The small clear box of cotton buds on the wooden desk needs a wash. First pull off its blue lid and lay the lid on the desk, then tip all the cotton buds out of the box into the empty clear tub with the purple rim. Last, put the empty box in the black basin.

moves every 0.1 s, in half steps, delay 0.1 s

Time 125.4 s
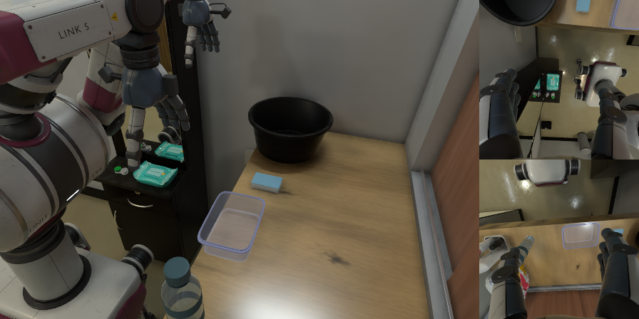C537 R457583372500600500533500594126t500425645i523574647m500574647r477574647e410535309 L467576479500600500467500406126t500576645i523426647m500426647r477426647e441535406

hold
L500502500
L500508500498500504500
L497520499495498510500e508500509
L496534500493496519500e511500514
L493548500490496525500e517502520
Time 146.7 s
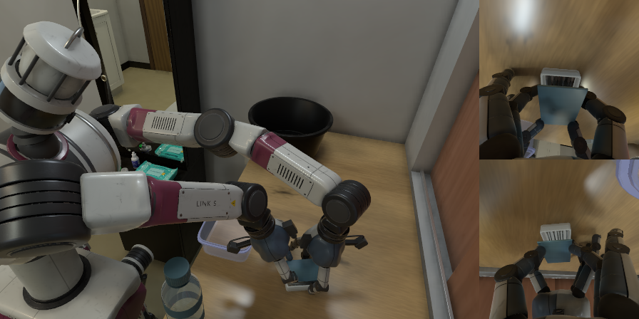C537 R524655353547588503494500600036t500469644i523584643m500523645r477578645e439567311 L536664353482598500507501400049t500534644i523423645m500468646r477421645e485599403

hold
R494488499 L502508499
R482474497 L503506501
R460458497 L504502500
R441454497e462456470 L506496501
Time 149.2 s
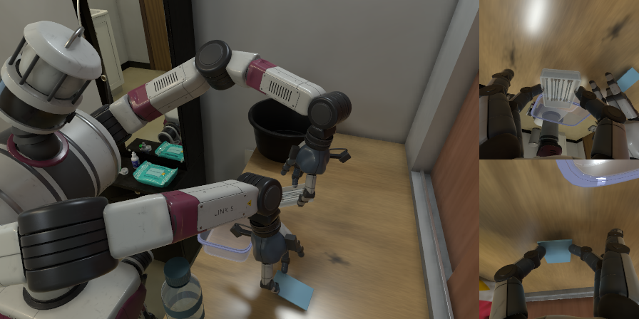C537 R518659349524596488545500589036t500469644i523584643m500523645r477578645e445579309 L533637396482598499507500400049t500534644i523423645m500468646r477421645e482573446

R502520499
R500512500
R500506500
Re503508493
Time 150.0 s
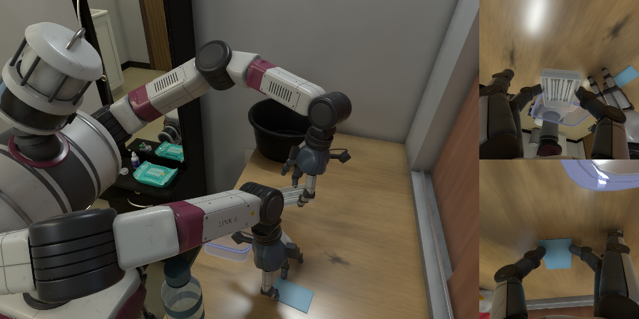C537 R518664348523597488545500589036t500469644i523584643m500523645r477578645e446582309 L533637395482598499507500400049t500534644i523423645m500468646r477421645e482573446

R502502499t500506499i500507496m500489496r500511495 L483498492499520491500
R502500499t500491501i500513491m500511501r500520488 L469498484498536485500
R502498499t500486501i500518486m500520501 L459496481496546479500
Rt500484501i500514489m500523502r500513491 L453496478495552477500e476476541
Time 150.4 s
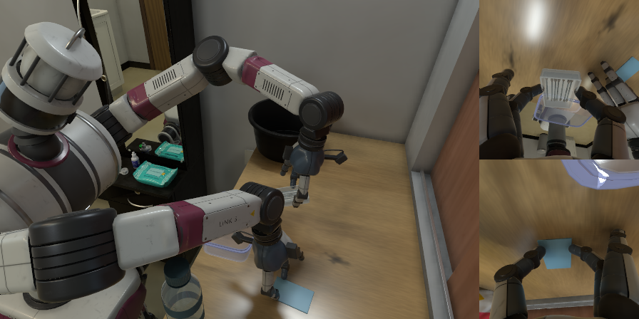C537 R519664348523597488545500589036t500469644i523588641m500523645r477588640e446582309 L530636394489599501493500400049t500534644i523423645m500468646r477421645e480570449

R500496500t500490500m500513500r500509493 L453496478493552478500e487500551
R500486500t500496500i500506495 L453496478491554478500e500526557
R503472501 L455498477489554479500e505540561
R504452500 L455496477485554481500e503546557
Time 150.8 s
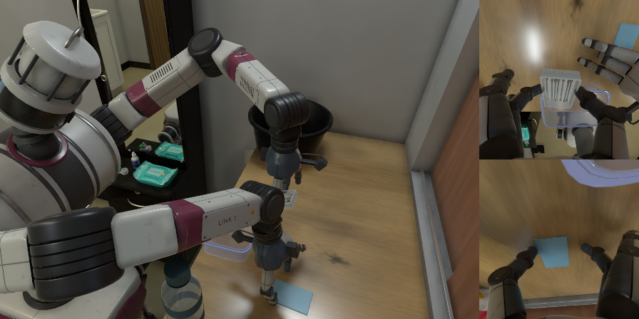C537 R519663348523597488545500589070t500455645i523600632m500543646r477602630e446582309 L520636389505600497456500410049t500534644i523423645m500468646r477421645e477570459

R503436498 L454494479484552482500e501544554
R502426496499500498500r500502498 L455494481482552483500e494534551
R503420493498500497500 L457496480480554484500e489526550
R504410491497500495500 L454496479478554488500e489526542
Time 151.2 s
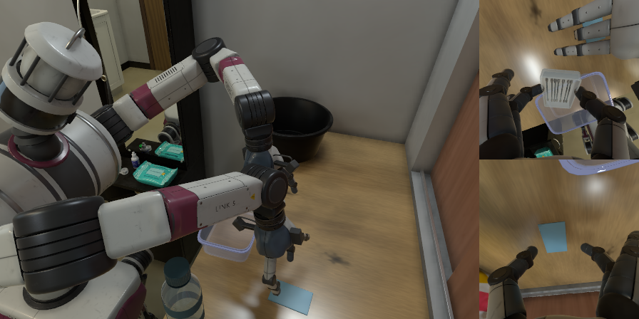C537 R520650348523596488545500589070t500455645i523602630m500543646r477601631e443577308 L511634384516597482425500434049t500534644i523423645m500468646r477421645e477578470

R504406483496500493500 L455498481477554491500e488530545
R504404476496500490500 L457498480477554491500e491534539
R503408467495500489500 L458498479477554493500
R502420451494500490500 L458498479475554497500
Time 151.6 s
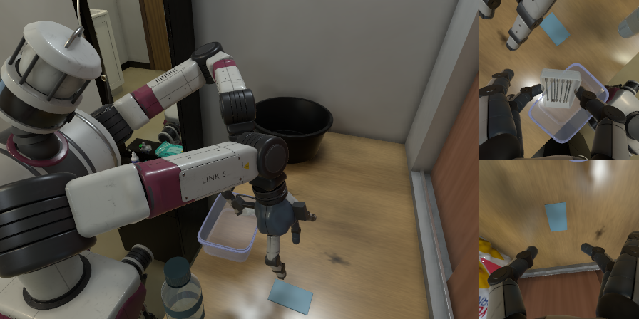C537 R520631345528595486545500590070t500455645i523602629m500543646r477601631e439568308 L502634379514591462405501468049t500534644i523423645m500468646r477421645e475584479

R503434441493500488500 L459498481474552500500
R504454443495500489500 L461498480475552502500
R503472456497498492500 L461498480476550503500
R501486476498500497500 L470498483481540503500
